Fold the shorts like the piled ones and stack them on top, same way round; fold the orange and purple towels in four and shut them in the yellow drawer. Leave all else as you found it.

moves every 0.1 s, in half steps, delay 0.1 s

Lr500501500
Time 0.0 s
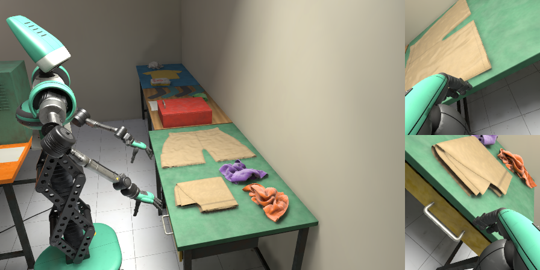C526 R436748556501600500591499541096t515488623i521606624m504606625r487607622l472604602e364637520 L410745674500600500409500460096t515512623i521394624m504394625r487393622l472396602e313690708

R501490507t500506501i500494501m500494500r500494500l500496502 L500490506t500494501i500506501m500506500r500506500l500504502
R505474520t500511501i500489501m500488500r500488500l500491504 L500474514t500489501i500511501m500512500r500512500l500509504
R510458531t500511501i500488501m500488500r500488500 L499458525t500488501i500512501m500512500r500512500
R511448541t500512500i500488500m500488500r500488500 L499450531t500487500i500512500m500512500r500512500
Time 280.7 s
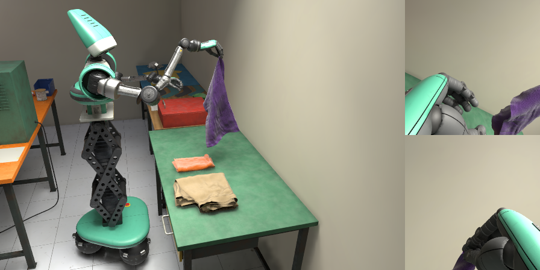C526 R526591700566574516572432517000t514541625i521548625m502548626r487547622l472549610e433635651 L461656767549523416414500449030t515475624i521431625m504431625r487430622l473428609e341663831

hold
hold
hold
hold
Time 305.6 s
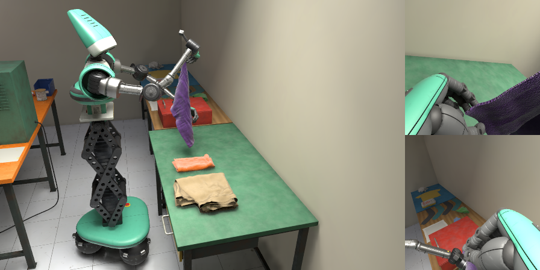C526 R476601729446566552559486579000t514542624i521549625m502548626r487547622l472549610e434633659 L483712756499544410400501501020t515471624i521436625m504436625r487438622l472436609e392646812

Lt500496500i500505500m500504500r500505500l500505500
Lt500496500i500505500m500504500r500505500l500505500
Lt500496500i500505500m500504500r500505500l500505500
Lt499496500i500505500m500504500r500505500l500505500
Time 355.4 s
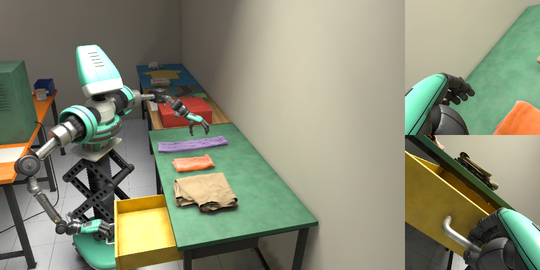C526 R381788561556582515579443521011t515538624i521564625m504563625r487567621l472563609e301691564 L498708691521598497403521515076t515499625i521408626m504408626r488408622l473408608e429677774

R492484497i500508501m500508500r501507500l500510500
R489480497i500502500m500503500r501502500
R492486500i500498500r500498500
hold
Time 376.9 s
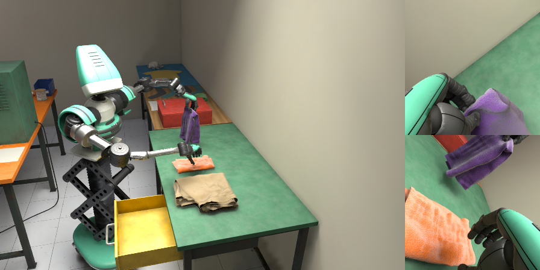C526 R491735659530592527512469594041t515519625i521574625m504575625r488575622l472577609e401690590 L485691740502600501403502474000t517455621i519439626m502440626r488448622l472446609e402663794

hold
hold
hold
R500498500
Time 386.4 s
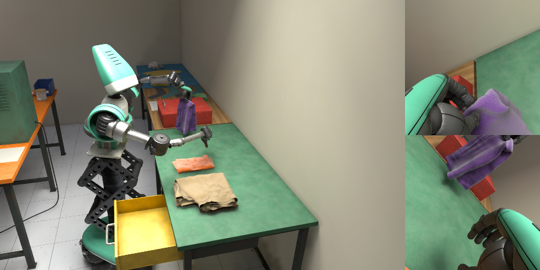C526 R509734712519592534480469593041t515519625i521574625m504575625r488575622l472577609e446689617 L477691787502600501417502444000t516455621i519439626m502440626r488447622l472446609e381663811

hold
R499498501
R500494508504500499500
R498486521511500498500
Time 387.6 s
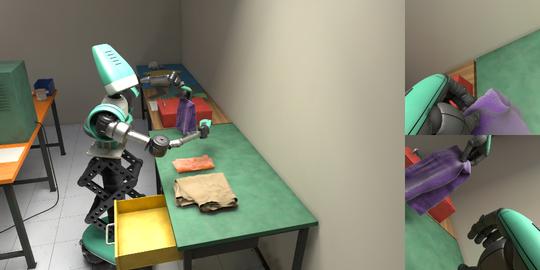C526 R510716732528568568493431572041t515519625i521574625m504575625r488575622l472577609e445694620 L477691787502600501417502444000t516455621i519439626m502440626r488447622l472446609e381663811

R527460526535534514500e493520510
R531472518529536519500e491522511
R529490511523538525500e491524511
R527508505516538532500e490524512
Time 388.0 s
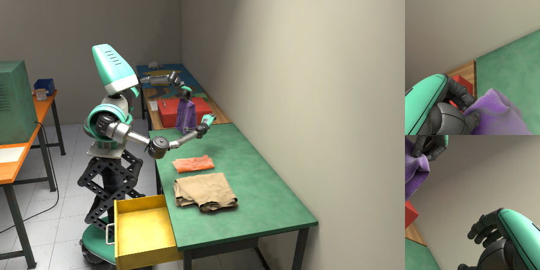C526 R517709737538557573520418553041t515519625i521574625m504575625r488575622l472577609e444698622 L477691787502600501417502444000t516455621i519439626m502440626r488447622l472446609e381663811

R517528503506536538500e490524512
R506546503500530544500e490524512
R496562496491526552500e490520510
R505566470481530553500e494512503
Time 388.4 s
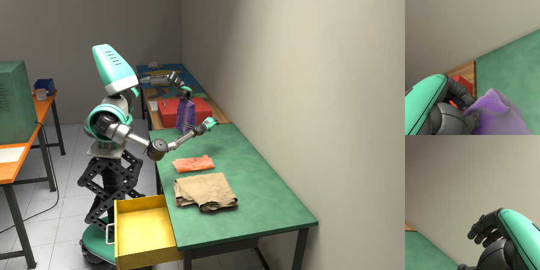C526 R519719736534569564557431544041t515519625i521574625m504575625r488575622l472577609e442702625 L477691787502600501417502444000t516455621i519439626m502440626r488447622l472446609e381663811

R515564442470532547500e497502494
R515560423463530543500e502496487
R503554418463528540500e503492486
R490548419465524541500e502492487
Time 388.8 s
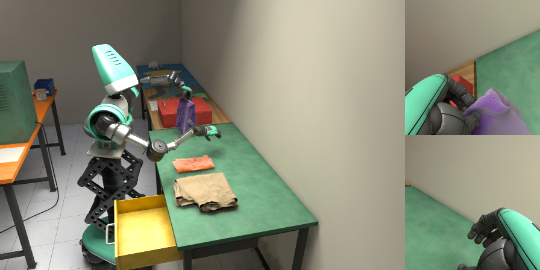C526 R521733721519590539585465540041t515519625i521574625m504574625r488575622l472577609e441702622 L477691787502600501417502444000t516455621i519439626m502440626r488447622l472446609e381663811

R481540422466520540500e503492489
R474532426466516537500e505492490
R475518427468514533500e504492493
R484500430471512527500e506486497
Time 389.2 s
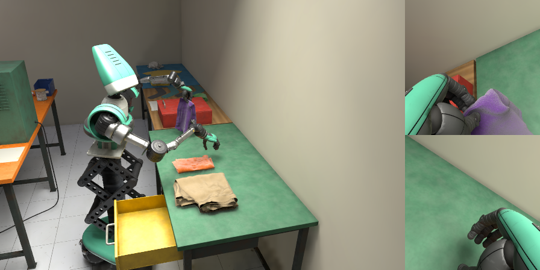C526 R514741702494599513595502531041t515519625i521574625m504574625r488575622l472577609e442701620 L477691787502600501417502444000t516455621i519439626m502440626r488447622l472446609e381663811

R495486433475510523500e508482500
R501478439477508519500e511480503
R502476449480506516500e511482503
R500476462484504512500e508486503
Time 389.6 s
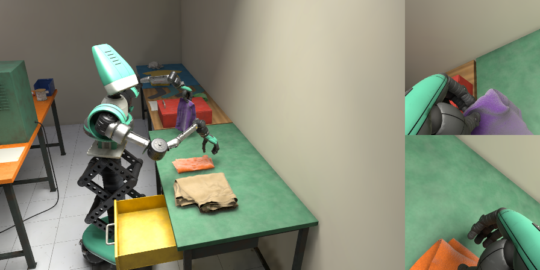C526 R513737690482598500595518525041t515519625i521574625m504574625r488575622l472577609e444697620 L477691787502600501417502444000t516455621i519439626m502440626r488447622l472446609e381663811

R498482472490504510500e506488503
R498488480493502507500e503492503
R499492490
hold
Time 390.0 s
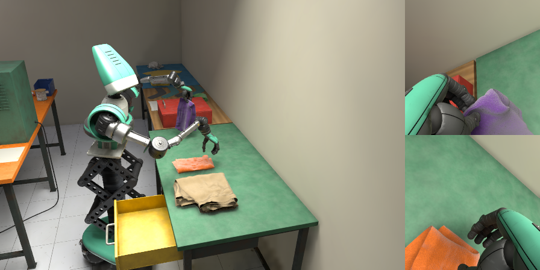C526 R513735686476597495594524522041t515519625i521574625m504574625r488575622l472577609e444696620 L477691787502600501417502444000t516455621i519439626m502440626r488447622l472446609e381663811

hold
hold
hold
hold
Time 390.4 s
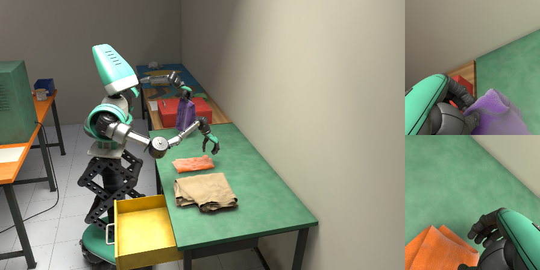C526 R513735686477597494594524522041t515519625i521574625m504574625r488575622l472577609e444696620 L477691787502600501417502444000t516455621i519439626m502440626r488447622l472446609e381663811

hold
R501506501t500498500i500502500m500502500r500502500l500502500
R504516502500502497500t500492500i500508500m500508500r500508500l501505500
R506524503502504496500t500490500i500510500m500510500r500509500l501508500
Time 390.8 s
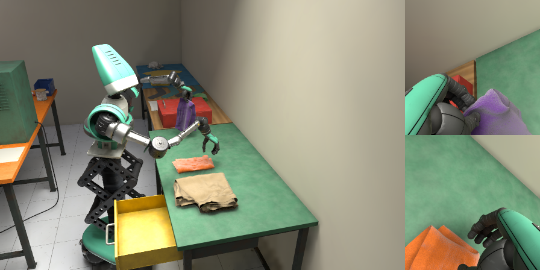C526 R514736686477597495595523522045t515517625i521577625m504577625r488578622l473579609e444696621 L477691787502600501417502444000t516455621i519439626m502440626r488447622l472446609e381663811

R507528502502504493500
R506530503502504493500m500503500
R504528502502504493500t500499500l499503500
R503528503500504494500
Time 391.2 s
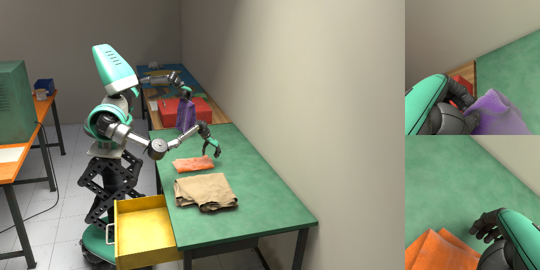C526 R515743687482598496596518519060t515509625i521584625m504584625r487584622l473586609e443699620 L477691787502600501417502444000t516455621i519439626m502440626r488447622l472446609e381663811

R501530501500504494500
R500530500502502496500
R501530499
R500532500
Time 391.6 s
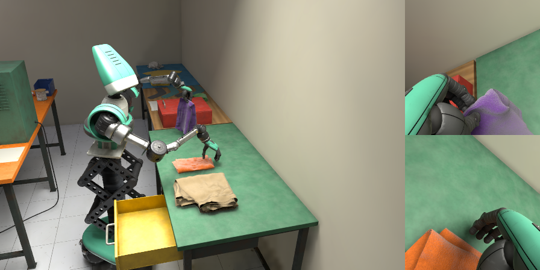C526 R516749687484599497597516518060t515509625i521584625m504584625r487584622l472587609e441702621 L477691787502600501417502444000t516455621i519439626m502440626r488447622l472446609e381663811

R499528501
R499522499
R499516499
hold
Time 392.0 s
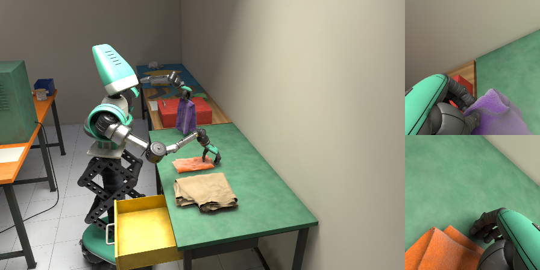C526 R515754687484599497597516518060t515509625i521584625m504584625r487584622l472587609e440704621 L477691787502600501417502444000t516455621i519439626m502440626r488447622l472446609e381663811

R500502500
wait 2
R500502500t500503500i500497500m500497500r500497500l500496500
Rt500505500i500495500m500495500r500495500l500494500
R497502500i500495500m500495500l500494500
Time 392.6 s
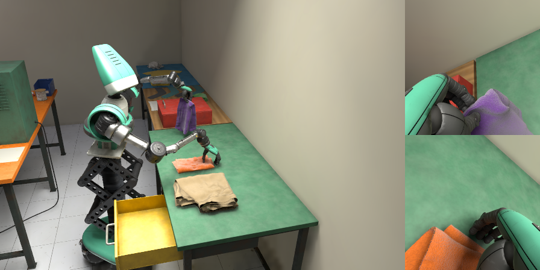C526 R515754687484599497597516518057t515510625i521582625m504582625r488582622l473583609e440704621 L477691787502600501417502444000t516455621i519439626m502440626r488447622l472446609e381663811

R496502498i500495500m500495500r500495500l500495500
R496502498t500505500i500495500m500495500r500495500l500494500
R496502498i500495500m500495500r500494500l500494500
R496502498t500505500i500496500m500495500r500494500l500495500
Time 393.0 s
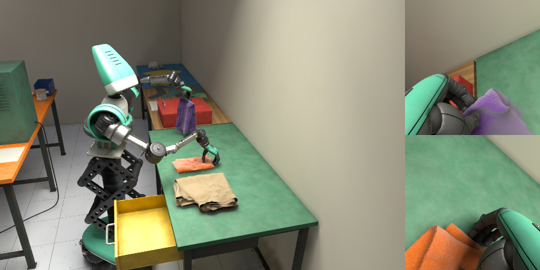C526 R515754687484599497597516518048t515513625i521576625m504576625r488576622l473576609e440704621 L477691787502600501417502444000t516455621i519439626m502440626r488447622l472446609e381663811

R496502498t500505500i500496500m500495500r500494500l500495500
R496502498t500505500i500496500m500495500r500494500l500495500
R494502497t500505500i500496500m500495500r500494500l500495500
R494502497t500506500i500496500m500495500r500494500l500495500
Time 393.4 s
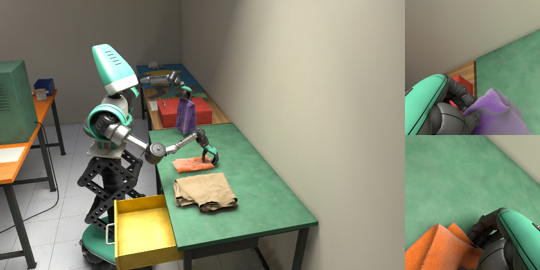C526 R514754687484599497597516518039t515516625i521571625m504570625r488568622l473570609e440705620 L477691787502600501417502444000t516455621i519439626m502440626r488447622l472446609e381663811

R496502498t500506500i500496500m500495500r500494499l500495500
R496502498t500506500i500496500m500495500r500494499l500495500
R494504497t500507500i500496500m500495500r500494500l500495500
R494504497t500508500i500496501m500495500l500495500
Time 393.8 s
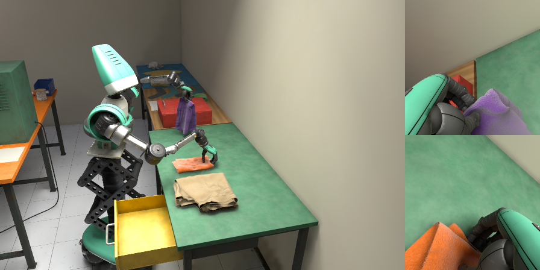C526 R513754686484599497597516518030t515520625i521566625m504564626r488561621l473564609e439705619 L477691787502600501417502444000t516455621i519439626m502440626r488447622l472446609e381663811

R496504498t500508499i500496500m500494499r500495500l500495500
R496504498t500509499i500495500m500494499r500494500l500495500
R494504497t500504499i500493499m500494499r500494500l500495500
R494504497m500495500r500494500l500495500
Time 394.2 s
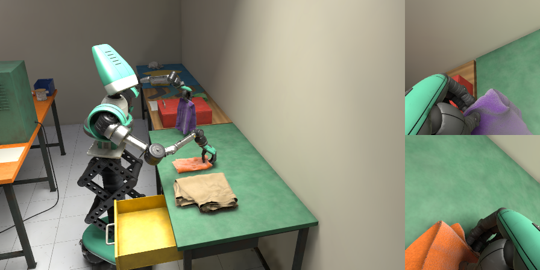C526 R512754686484599497597516518020t515525625i521561625m504559625r487555622l473558609e439705618 L477691787502600501417502444000t516455621i519439626m502440626r488447622l472446609e381663811

R496504498i500495500m500495500r500494499l500495500
R494504500i500495500m500495500r500494499l500495500
R493504498i500495500m500494500l500495500
R493504498i500494500m500494500r500497500l500496500
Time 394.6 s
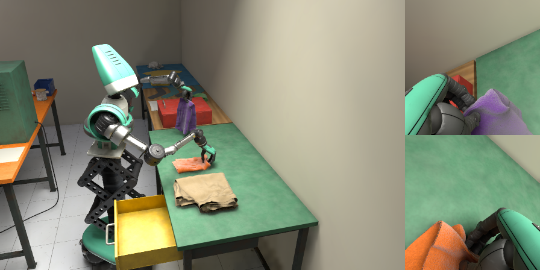C526 R511754686485599497597516518015t515525624i521556626m504554626r487549622l473552609e439706618 L477691787502600501417502444001t516455621i519439626m502440626r488447622l472446609e381663811

R493504498i500494500m500493499
Ri500493499m500494499
Rt500506500i500496499m500497499
Rt502521495i499490496m500494496
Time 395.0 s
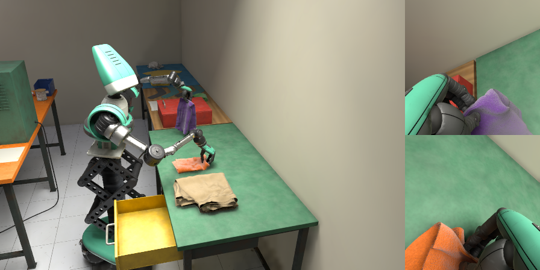C526 R510754686485599497597516518013t515523625i521551626m504550627r487548622l473549609e438706617 L477691787502600501417502444001t516455621i519439626m502440626r488447622l472446609e381663811

Rt503535489i499484493m501490495
Rt505543482i498480490m501487493
Ri500481491
hold
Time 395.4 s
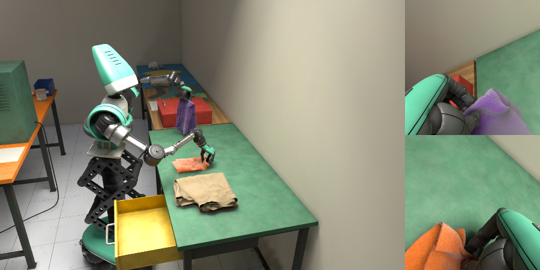C526 R510754686484599497597516518006t515528624i520549625m507549626r487548622l473549609e438706617 L477691787502600501417502444001t516455621i519439626m502440626r488447622l472446609e381663811

Rt505540483i499479490m498487493
hold
Rt504540482
Rt505541482i498478489
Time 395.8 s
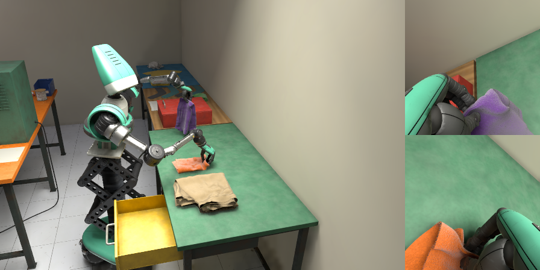C526 R510754686484599497597516518006t515529624i520549625m505550627r487548622l473549609e438706617 L477691787502600501417502444001t516455621i519439626m502440626r488447622l472446609e381663811

hold
hold
hold
hold
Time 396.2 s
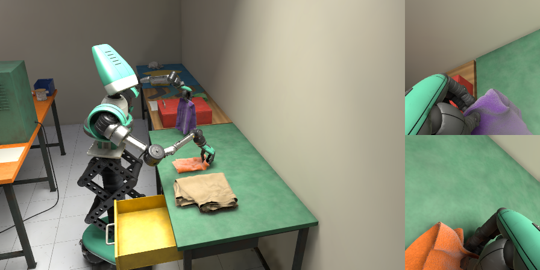C526 R510754686484599497597516518006t515529625i521549625m505550627r487548622l473549609e438706617 L477691787502600501417502444001t516455621i519439626m502440626r488447622l472446609e381663811

hold
hold
hold
R499496499
R499486499500500497500
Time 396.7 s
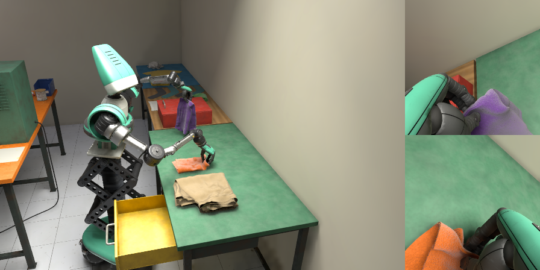C526 R510754686484599497597516518006t515529625i521549625m505550627r487548622l473549609e438706617 L477691787502600501417502444001t516455621i519439626m502440626r488447622l472446609e381663811

R499476499500500494500e503492486
R499468499502500493500e505488485
R497462500502500493500
R496462498
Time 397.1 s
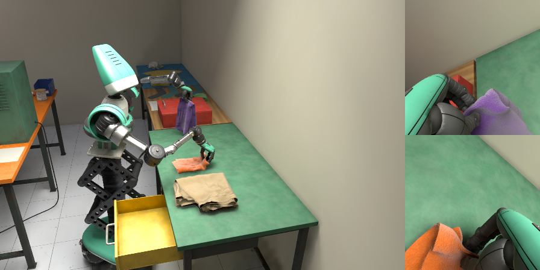C526 R510749686488599498598512518006t515529625i521550625m505550627r487548622l473549609e439704614 L477691787502600501417502444001t516455621i519439626m502440626r488447622l472446609e381663811

R496464498502500496500
R497464500502500493500
R497472500
R499480499
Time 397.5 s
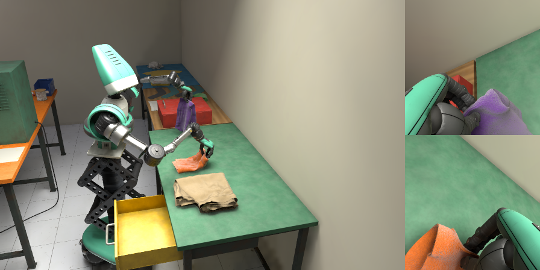C526 R509741686493600499598508518006t515530625i521550626m505551627r487548622l473549609e439703613 L477691787502600501417502444001t516455621i519439626m502440626r488447622l472446609e381663811

R500490500
R500496500
hold
hold
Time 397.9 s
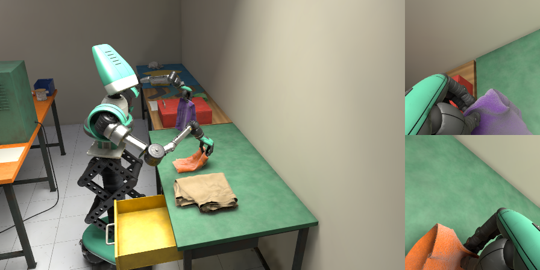C526 R509739686492600499598508518006t515530625i521550626m505551627r487548622l473549609e439703613 L477691787502600501417502444001t516455621i519439626m502440626r488447622l472446609e381663811

hold
hold
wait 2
R496492498500500497500
R492484497
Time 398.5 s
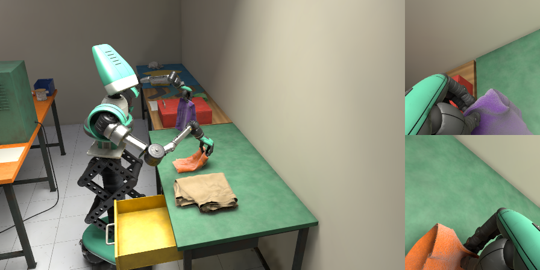C526 R509739686493600499598508518006t515530625i521550626m505551627r487548622l473549609e439703612 L477691787502600501417502444001t516455621i519439626m502440626r488447622l472446609e381663811

R489476497500500497500
R487470498502500496500
R484468498
R483468497500500497500
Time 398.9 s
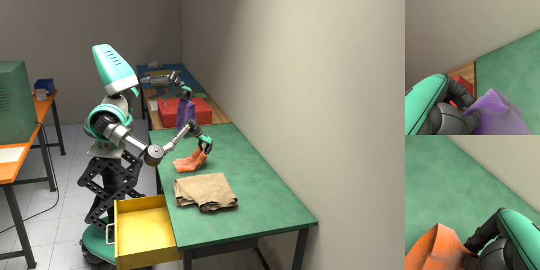C526 R507734685496600499598504518006t515530625i521550626m505551628r487548622l473549609e439702610 L477691787502600501417502444001t516455621i519439626m502440626r488447622l472446609e381663811

R486468497500500497500
R486468497502500496500
R486468497
R486468497500500497500
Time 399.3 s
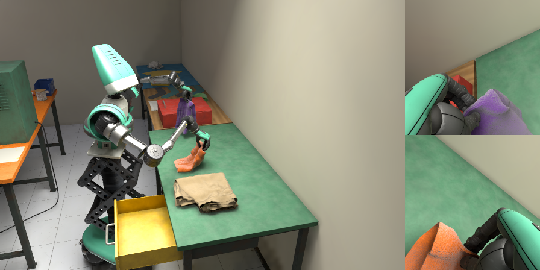C526 R504727684498600500598502518006t515530624i521550626m505551628r487548622l473549609e439701608 L477691787502600501417502444001t516455621i519439626m502440626r488447622l472446609e381663811

R489474497500500497500
R492482497
hold
R499496501
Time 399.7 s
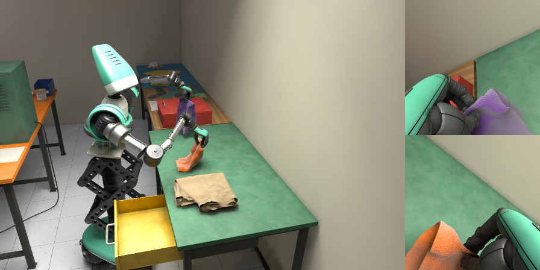C526 R502723684500600500598500518006t515530624i521550626m505551628r487548622l473549609e439700607 L477691787502600501417502444001t516455621i519439626m502440626r488447622l472446609e381663811

hold
hold
hold
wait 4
L504498496500508500500
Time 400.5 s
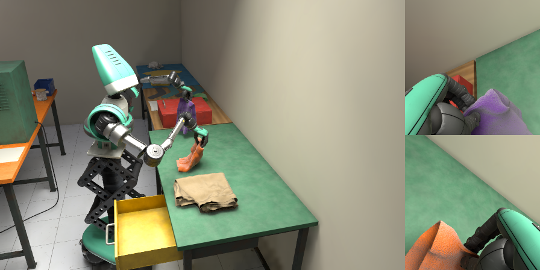C526 R502722684499600500598501518006t515530624i521550626m505551628r487548622l473549609e439700607 L477691787502600501417502444001t516455621i519439626m502440626r488447622l472446609e381663811

L509498492500518500500
L512498489500526497500
L515498486500532497500
L516498485499534499500
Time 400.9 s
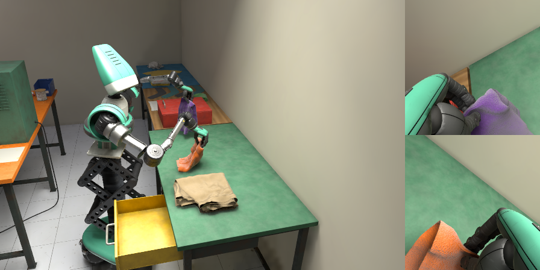C526 R502722684499600500598501518006t515530624i521550626m505551628r487548622l473549609e439700607 L480691784503600501407503463000t517455621i519439626m502440626r488447622l472446609e380663811

L516498485499534499500
L516498485500534497500
L516498485500534497500
L516496485499532499500
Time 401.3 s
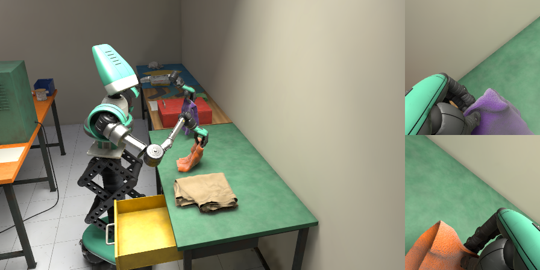C526 R502722684499600500598501518006t515530624i521550626m505551628r487548622l473549609e439700607 L483691781504600500401504485000t517455621i519439626m502441626r488448622l472446609e380663811

L516496485499534499500i501522491
L516498485500534497500m502512495
L516498485500534497500i499522491
L516496485499534499500t500475486r500501500l501501500
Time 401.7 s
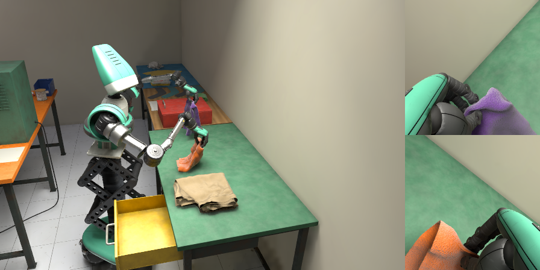C526 R502722684499600500598501518006t515530624i521550626m505551628r487548622l473549609e439700607 L487690778505600499401505510000t520455621i526440626m504444625r488448622l472446609e383664811

L516496485499534499500m501509496
L516498485500534497500
L516498485500534497500i497523491
L516498485499534499500
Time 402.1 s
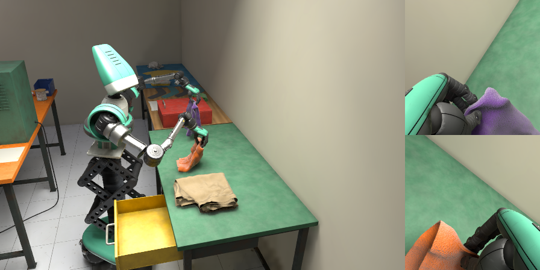C526 R502722684499600500598501518006t515530624i521550626m505551628r487548622l473549609e439700607 L490690775506600497406507534000t520454621i524439626m504445624r488448622l473447609e388666810

L516498485499534499500
L516498485500534497500t499475486r500501500l500501500
L516496485500534497500m501507497
L516496485499534499500t498474486
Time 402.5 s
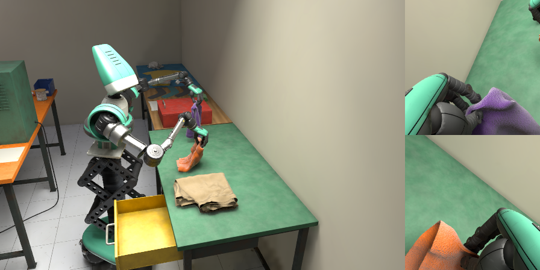C526 R502722684499600500598501518006t515530624i521550626m505551628r487548622l473549609e439700607 L494690771507600495418508557000t522454621i529441626m504448624r488449622l473447609e395669809

L515498486499532499500
L512498489501526499500
L509498492501518499500r500501500l500501500
L504498496500510500500
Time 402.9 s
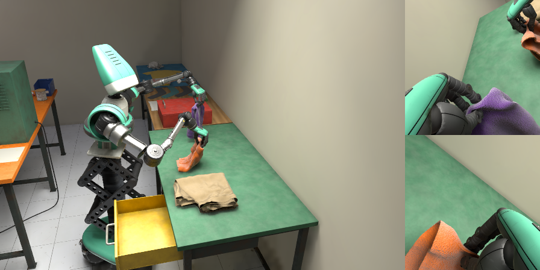C526 R502722684499600500598501518006t515530624i521550626m505551628r487548622l473549609e439700607 L497689769507600494431509572000t522454621i530441626m505448624r488450622l473448609e402672807

hold
hold
hold
L499500499
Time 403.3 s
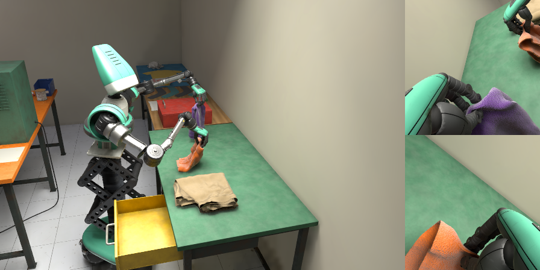C526 R502722684499600500598501518006t515530624i521550626m505551628r487548622l473549609e439700607 L497689769506600494432509573000t522454621i530441626m505448624r488450622l473448609e403672806

hold
hold
hold
hold
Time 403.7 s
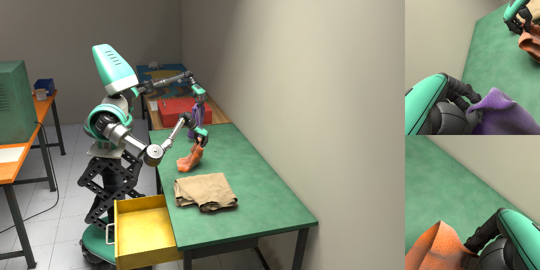C526 R502722684499600500598501518006t515530624i521550626m505551628r487548622l473549609e439700607 L497690768506600494432509573000t522454621i530441626m505448624r488450622l473448609e402672806

hold
hold
hold
hold
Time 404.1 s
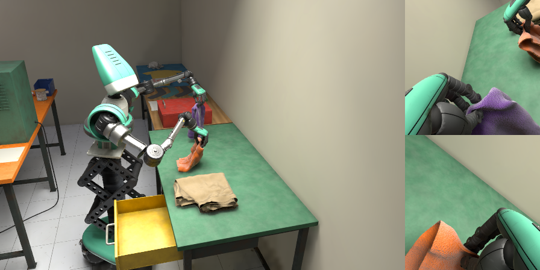C526 R502722684499600500598501518006t515530624i521550626m505551628r487548622l473549609e439700607 L497690769506600494432509573000t522454621i530441626m505448624r488450622l473448609e402672806

hold
hold
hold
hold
